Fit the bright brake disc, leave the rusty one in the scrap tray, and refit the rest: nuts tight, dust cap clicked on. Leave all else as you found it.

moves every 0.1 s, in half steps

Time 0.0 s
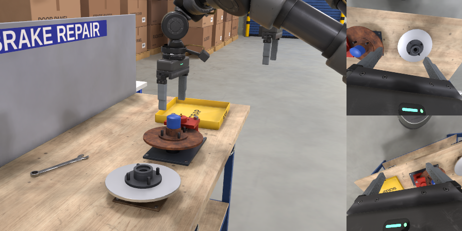C519 R584554564500600500456500410110e637483596 L500574493500600500455500410110e532495440

hold
B500500505
B500500518
L499500498 B500500536
R497500495 B500500551
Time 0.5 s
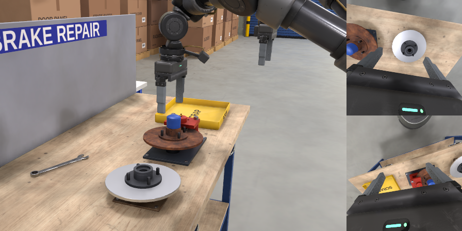C519 R577554559500600500462500407110e630483595 L498574482500600500462500407110e533495433

R494498492 L496502491 B500500560
B500500566
B500500565
B500500558
R503500503 B500500547
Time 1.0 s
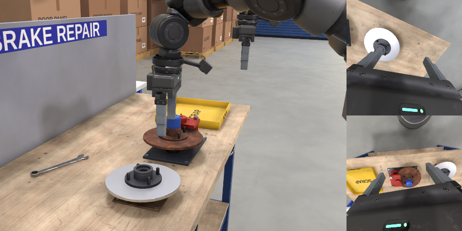C519 R556554537500600500485500401110e599483585 L497575444500600500485500401110e543495405

B500500532
L501498504 B500500515
R503500505 L500498506 B506500501
B518500494
B531500491
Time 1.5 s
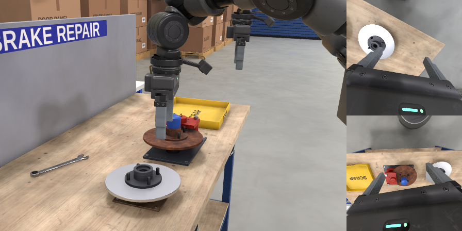C519 R550553535499600500488500401110e589483583 L494573440499600500488500401110e543495400

B544500489
B553499486
B558499484
B559499486
B557499487
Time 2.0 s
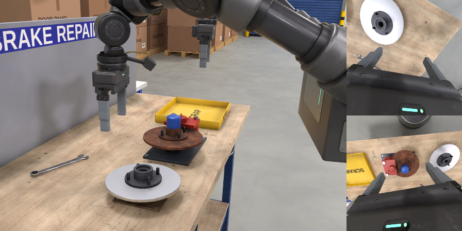C519 R523554545500600500483500402110e567483590 L462575453500600500483500402110e511495409

B550499488
B540500491
B528500494
B513500496
hold
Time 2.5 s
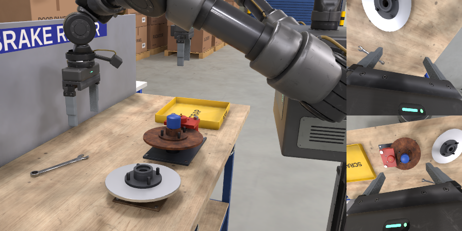C519 R508554551501600500480500402110e552483595 L445575460501600500480500402110e491495417

hold
hold
hold
hold
hold
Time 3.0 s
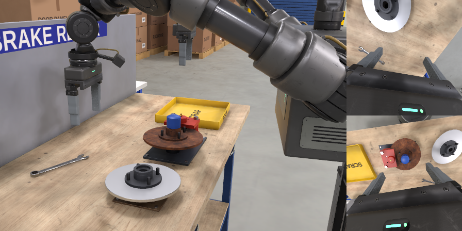C519 R509554551500600500480500402110e553483595 L446575460500600500480500402110e491495417

hold
hold
hold
hold
R493524502500496500462e498504501 L490502483500496500500
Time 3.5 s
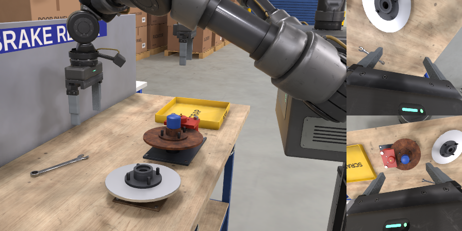C519 R510554550500600500480500402110e553483595 L446574460500600500480500402110e491495417

R489550503500494500500e492506500 L486500463500492500500
R482576503500492500500e484510497 L478498438500486500500
R479592502500492500500e471526500 L473498419500482500500
R476606504500490500500e459548505 L472500409500480500500
R476608505500490500500e454560508 L475502407500480500500
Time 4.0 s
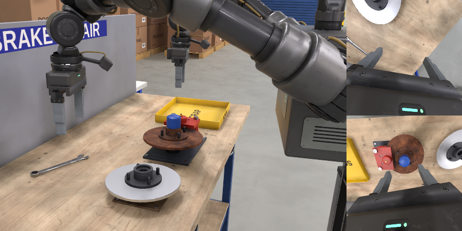C519 R505576551501600500488500401072e547489595 L440574441500600500494500400110e491495406

R477606508499490502500e456562508 L478500408500482500500
R479600507499492502500e458568509 L484498412500482500500
R486580504499492502500e467560507 L490498426500484500500
R491556502500492500500 L493500446500488500500
R496528501 L496500470
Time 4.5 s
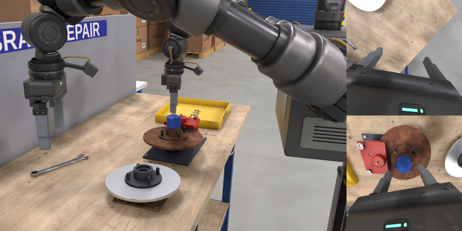C519 R501597553501600500495500400072e537504596 L437574423500600501507501400110e491496393

R500510500
hold
hold
hold
R500516500
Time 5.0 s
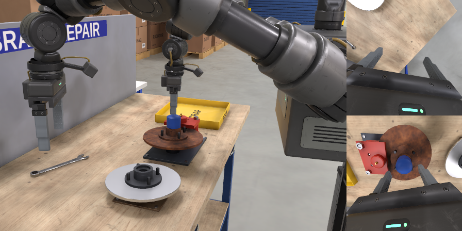C519 R501598553500600500495500400072e537504596 L437574423500600500507500400110e491496392

R500536500
R502552501
R501556502
R501546502
R502530501
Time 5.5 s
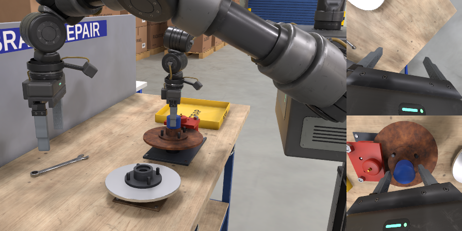C519 R501610553501600500495500400072e533512597 L437575423500600500508500400110e491496392

R501514498
hold
R500500500
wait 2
R500500500500500500460
R500500500500500500460
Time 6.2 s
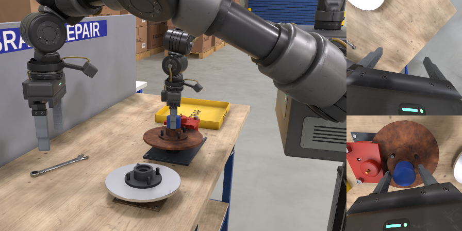C519 R501611553500600500495500400071e533514597 L437574423500600500507500400110e491496392

R500500500500500500460
R500500500500500500460
R500500500500500500460
R500500500500500500490
R500500500500500500490
R500500500500500500490
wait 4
R500490500
R500480500
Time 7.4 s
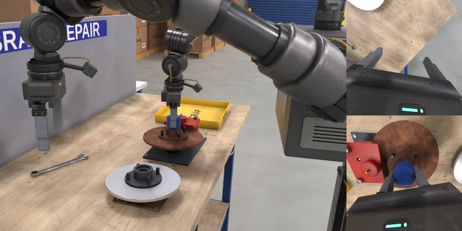C519 R501611553501600500495500400049e533514597 L437575423500600500508500400110e491496392

R500470500
R502466501e511472499
R501456498
R491446493500502500500
R462466479500506500500
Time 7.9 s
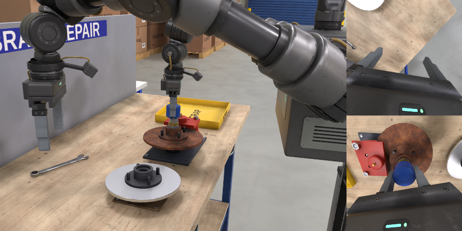C519 R500600552500600500494500400049e535507596 L437574423500600500507500400110e491496392

R432496462500512500500
R416526453500514500500
R412542450500514500500e436528427
R416554453500514500500
R420558454499514502500
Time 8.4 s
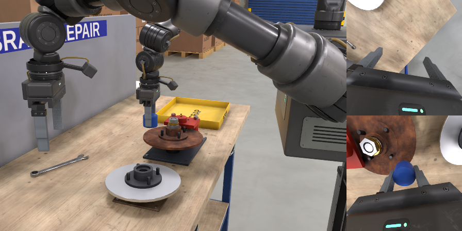C519 R479608540502600500482500402049e521512580 L437575422500600500508500400110e491496392

R423564457501514502500e447570433 L502498501
R426568460501514502500e453574432
R430576461499516502500e457576425
R433578464499516502500e465580427
R448578472501514502500e474586438
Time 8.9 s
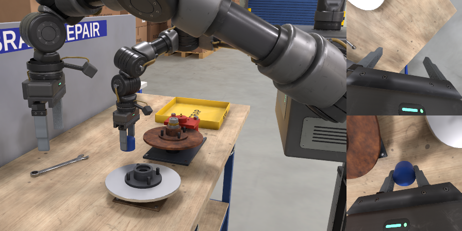C519 R461626530501600500469500405049e509530561 L437574423500600500507500400110e491496393

R466576482502512501500e482574447
R484560491500508500500e490552468 Le499498502
R494536498
R499516502
R502510501501500502513
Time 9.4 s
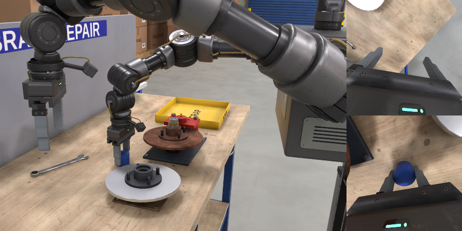C519 R458637528501600500465500406049e507542553 L437574423500600500507500400110e492496393

R500502500
R500502500500500500500
hold
hold
hold
R500472500
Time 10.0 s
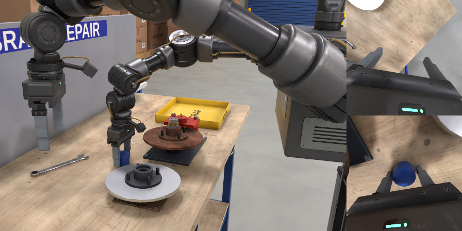C519 R458638528500600500465500406062e507542554 L437574423500600500508500400110e492496393

R502444501500498500485
R505424504500492500500
R515422506500482500500
R529426515500472500500
R543438525500464500500e522436552
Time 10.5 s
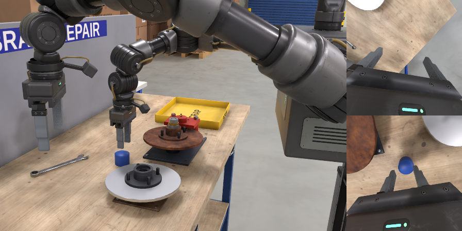C519 R460620530500600500476500403047e509530560 L437574422500600501507500400110e492496393

R552448529499460498500e527442558
R558452531499458498500
R560458532500458500500
R561462534500458500500
R562462537500458500500
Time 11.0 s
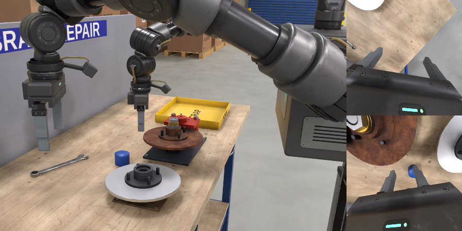C519 R473609537500600500509500400047e517517576 L437574423500600500508500400110e491496393

R562464537501460498500
R565468535501460498500
R565472535501460498500
R567476536500458500500e550472552
R566486538500460500500e548478549
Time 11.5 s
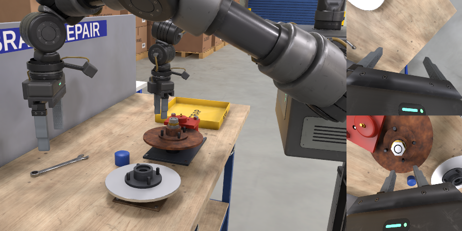C519 R491601547499600500548501412047e529510590 L437574423500600501507500400110e491496393

R561506534499462498500
R549528526499468498500
R527542516501480498500
R509540507
R500524500500498500500
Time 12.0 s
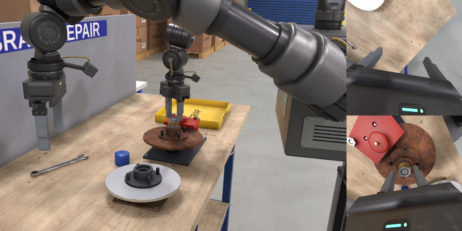C519 R501606553500600500566500425047e534513598 L437574423500600500508500400110e491496393

hold
R501500498
hold
hold
R500500500500500500460
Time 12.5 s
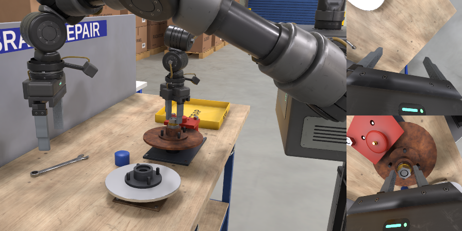C519 R501608553500600500567500425047e534514598 L437574423500600500508500400110e491496393

R500500500500500500460
R500500500500500500460
R500500500500500500460
R500500500500500500469
hold
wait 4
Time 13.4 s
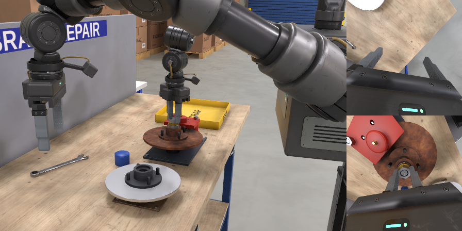C519 R501608553500600500567500426029e534514598 L437574423500600500507500400110e491496393

R500500500500454500500
R500500500500408500500e500488494
R500500500500384500500
R500500500500382500500
R500500500500382500500
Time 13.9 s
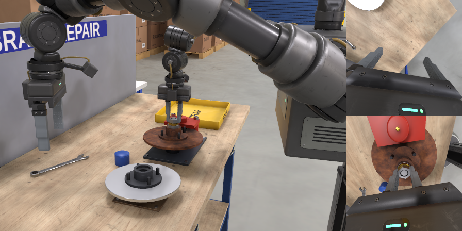C519 R501608553500600500599500488029e534512597 L437574423500600500507500400110e491496393

R500500500500384500500e500486494
R500500500500384500500
R500500500500384500500
R500500500500384500500e501490496
R500500500500384500500
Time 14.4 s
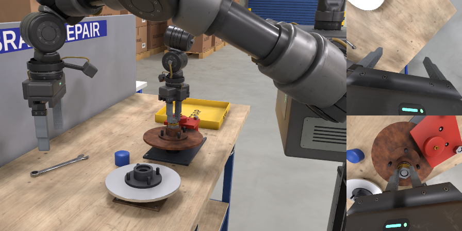C519 R501608553500600500561500579029e534509596 L437574423500600500507500400110e492496393

R500500500500384500500
R500500500500382500500e501486496
R500500500500382500500e501502504
R500500500500384500500
R500500500500384500500
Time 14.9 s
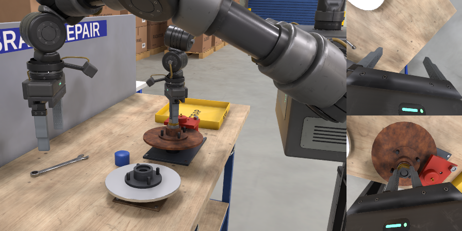C519 R501608553500600500474500597029e534509595 L437574422500600500508500400110e492496393

R500500500500382500500
R500500500500384500500
R500500500500384500500
R500502500500382500500e501506504
R500502500500382500500
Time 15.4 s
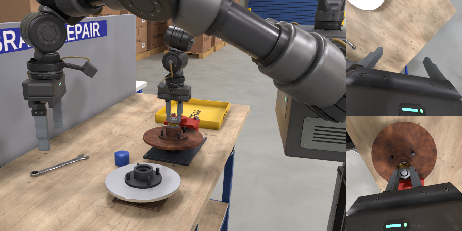C519 R501608553500600500404500527029e534508595 L437574423500600500507500400110e491496393

R500502500500384500500
R500502500500384500500
R500502500500382500500
R500502500500392500511e500488494
R500502500500430500500
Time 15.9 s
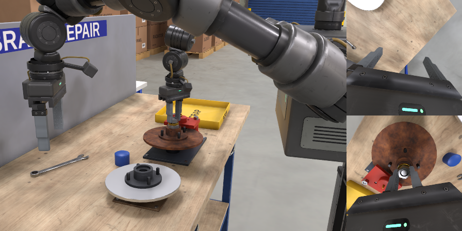C519 R501608553500600500434500425032e534507595 L437574423500600500507500400110e491496393

R500502500500470500500
hold
hold
hold
R500498500500546500500
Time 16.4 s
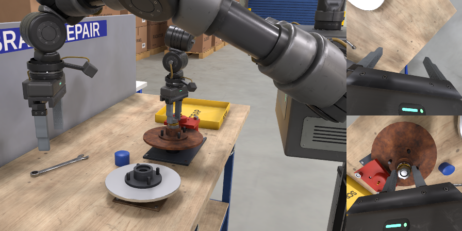C519 R501608553500600500442500419040e534506594 L437574423500600500507500400110e491496393

R500500500500590500500
R500500500500612500500
R502500501500614500500e501508504
R502500501500614500500
R500500500500614500500
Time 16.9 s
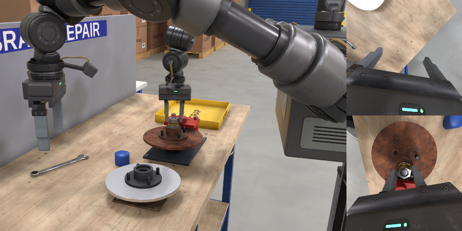C519 R501608553500600500400500504040e534509596 L437574423500600500507500400110e492496393

R500500500500614500500
R500500500500614500500e501506504
R500500500500614500500
R500500500500614500500
R500500500500614500500e499510504
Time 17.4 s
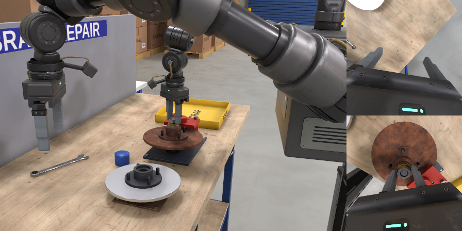C519 R501608553500600500450500587040e534512597 L437574423500600500507500400110e492496393

R502500501500614500500
R500498500500614500500
R500500500500614500500e501506504
R500500500500614500500
R501500498500612500500
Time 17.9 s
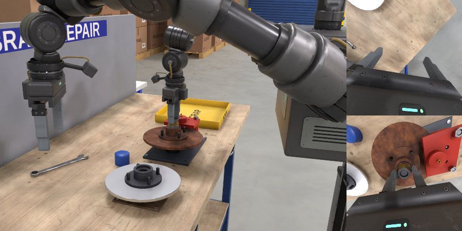C519 R501608553500600500547500588040e534514598 L437574423500600500507500400110e491496393

R500500500500614500500
R502500501500614500500e501504502
R500500500500614500500
R500500500500614500500
R500500500500614500500
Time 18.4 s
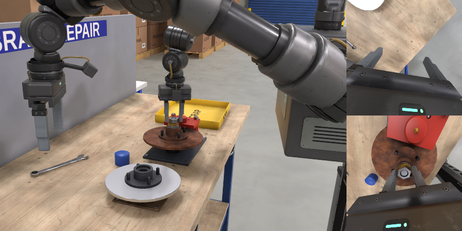C519 R501608553500600500600500507040e534516599 L437574423500600500508500400110e492496393

R500500500500612500500e499488496
R500500500500612500500
R500498500500614500500e499492496
R502500499500614500500
R500498500500608500500
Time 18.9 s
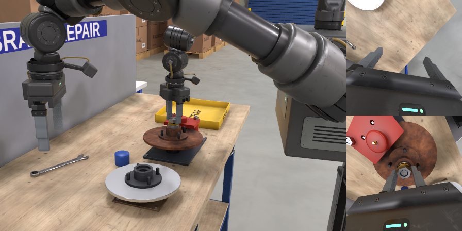C519 R501608553500600500559500419040e534516599 L437574422500600500508500400110e491496393

R500498500500582500500
R499496502500552500500
R500496500500524500500
hold
hold
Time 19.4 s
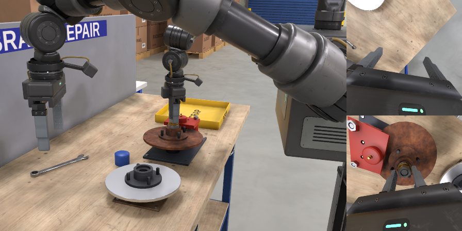C519 R501607553500600500530500404040e534517599 L437574423500600500508500400110e491496393

R500500500500500500460
hold
hold
hold
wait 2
R502500501500454500500e501490496
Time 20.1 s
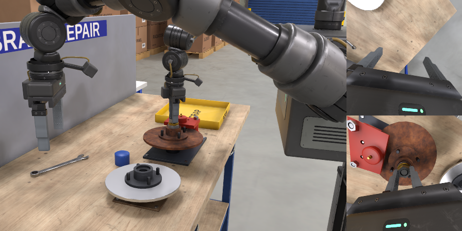C519 R501607553500600500529500404029e534517599 L437574423500600500508500400110e491496393

R502500501500408500500
R502502501500384500500
R502502501500382500500e499490496
R502502501500382500500
R502502501500384500500
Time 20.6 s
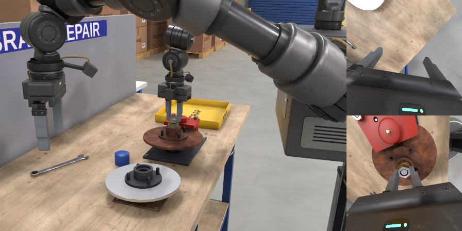C519 R501607553500600500594500467029e534514598 L437574422500600500508500400110e491496393

R500502500500382500500e501488496
R499502502500382500500
R499502502500382500500
R499502502500384500500
R499502502500382500500e498490493
